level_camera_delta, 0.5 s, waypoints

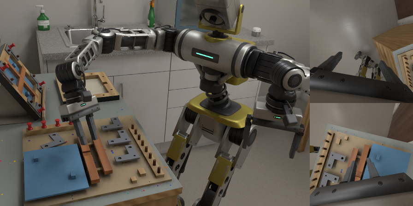R -172 537 813, 30 91 -28, -65 -2 -76, 31. L 329 467 700, 0 100 0, -96 0 30, 110. Base. Camera 671, 2 45 89, 100 -6 0

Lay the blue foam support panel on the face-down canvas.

R460549449489556488500 L500500500 B500500500
